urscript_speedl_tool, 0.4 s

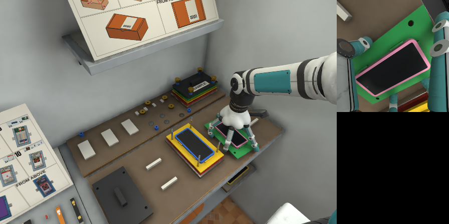R 230 613 488, 0 100 0, -85 0 -53, 118, tips 0 -69 147, 102 -34 138, 38 54 147, -38 54 147, -101 -33 139. Base. Camera 648, -1 70 71, 100 1 0

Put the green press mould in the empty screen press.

speedl(in_tool([-0.002, 0.001, -0.017, 0.00, 0.00, 0.00]), a=5)
rq_move(89)
set_thumb([0.000, 0.000, 0.000])
set_index([-0.008, 0.003, 0.004])
set_middle([0.000, 0.000, 0.000])
set_ring([-0.003, -0.001, 0.000])
set_little([0.000, 0.000, 0.000])
set_base([0.000, 0.000, 0.000])
